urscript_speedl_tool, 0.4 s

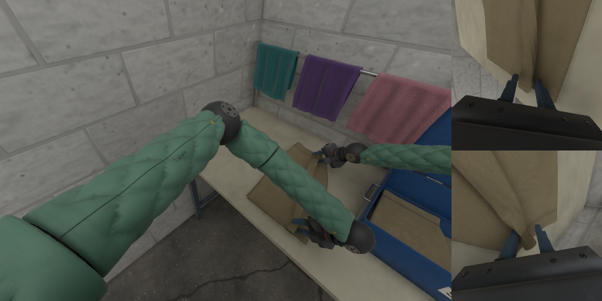R 467 705 690, -34 73 60, -51 -67 54, 35. L 269 705 327, -46 74 49, 51 67 -54, 35. Base. Head 0 43. Camera 740, 0 69 73, 100 1 0

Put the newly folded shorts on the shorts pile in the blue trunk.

speedl(in_tool([-0.001, 0.011, -0.016, 0.14, 0.01, -0.01]), a=5) # right
rq_move(174) # right
speedl(in_tool([0.004, -0.011, -0.016, -0.12, 0.00, 0.00]), a=5) # left
rq_move(173) # left
set_base([0.000, 0.000, 0.000])
set_head([0.00, 0.00])
